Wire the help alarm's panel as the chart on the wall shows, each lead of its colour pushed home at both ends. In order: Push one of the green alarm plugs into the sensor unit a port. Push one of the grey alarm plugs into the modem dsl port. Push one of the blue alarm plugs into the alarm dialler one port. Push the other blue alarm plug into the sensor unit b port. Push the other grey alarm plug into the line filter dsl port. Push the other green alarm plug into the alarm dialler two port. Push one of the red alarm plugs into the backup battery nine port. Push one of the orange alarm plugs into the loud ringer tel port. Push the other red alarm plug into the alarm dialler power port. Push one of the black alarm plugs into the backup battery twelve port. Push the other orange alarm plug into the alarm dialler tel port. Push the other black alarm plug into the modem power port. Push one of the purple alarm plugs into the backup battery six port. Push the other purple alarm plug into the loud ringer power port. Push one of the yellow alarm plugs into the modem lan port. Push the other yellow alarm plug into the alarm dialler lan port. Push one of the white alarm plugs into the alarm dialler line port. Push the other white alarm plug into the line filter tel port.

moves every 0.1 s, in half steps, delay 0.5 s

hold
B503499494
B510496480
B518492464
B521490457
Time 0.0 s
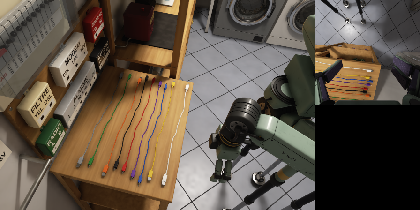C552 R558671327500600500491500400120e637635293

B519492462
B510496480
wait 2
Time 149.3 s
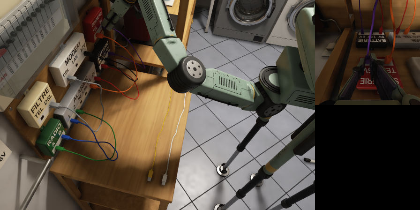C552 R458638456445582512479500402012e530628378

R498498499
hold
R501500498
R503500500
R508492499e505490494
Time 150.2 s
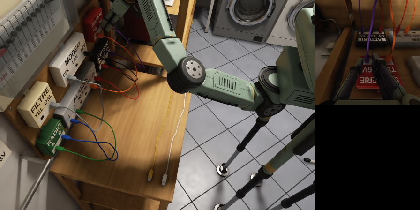C552 R457638456444582512478500402023e530628378

R609488478500506500500e520490438
R618508476501520498500e517508426
R620528477500536497500
R609560478500552497500
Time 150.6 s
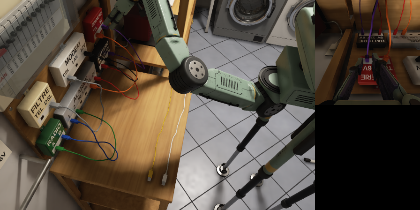C552 R463634455444582512478500402023e531626375

R591586484500562497500
R578604487500568497500e499616426
R574610489498570499500e505622434
R573610490498568499500e512622445
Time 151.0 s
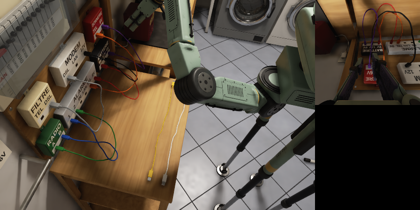C552 R486633450445581519468500405023e535625363

R573612490498566496500
R570610491500566497500
R569610489500566497500
R563612490498564499500e535614480
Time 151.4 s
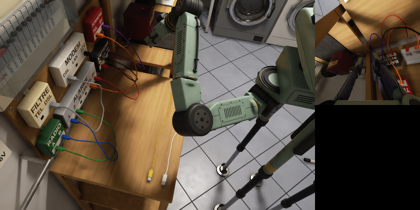C552 R505651447458581540430499428023e535644346

R555612491498562499500e537602489
R536596494498554499500e530584499
R520578498498544499500e519564508
R508556499498530499500e512536505
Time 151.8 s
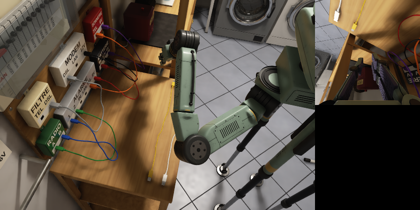C552 R520675445481581555405499469023e538670336

R503536500500518500500e509520502
R501516498e504508501
hold
hold
